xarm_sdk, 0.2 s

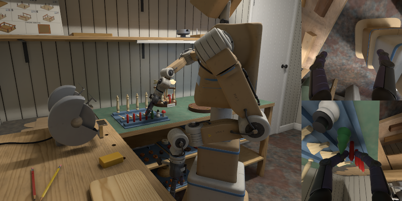R 490 -214 850, 45 22 -86, -43 90 0, 13, tips 0 -16 146, 0 14 147. L 130 290 705, 0 0 -100, 0 -100 0, 126, tips 0 75 146, 0 -74 147. Base. Camera -58 967 1263, 39 -89 -24, -92 -40 -1
right.set_servo_cartesian([489.8, -214.1, 849.8, 180.0, 30.1, -154.4])
right.set_gripper_position(91)
right.move_thumb(0.0, -15.7, 146.0)
right.move_index(0.0, 14.4, 146.9)
left.set_servo_cartesian([130.1, 290.3, 704.5, -179.9, 0.1, 0.0])
left.set_gripper_position(850)
left.move_thumb(0.0, 74.6, 146.0)
left.move_index(0.0, -74.1, 146.5)
base.move(0.0, 0.0, 0.0)

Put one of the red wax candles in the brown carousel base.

right.set_gripper_position(0)
right.move_thumb(0.0, -10.6, 146.0)
right.move_index(0.0, 8.4, 147.0)
left.set_servo_cartesian([130.2, 290.2, 704.6, -179.9, 0.0, 0.0])
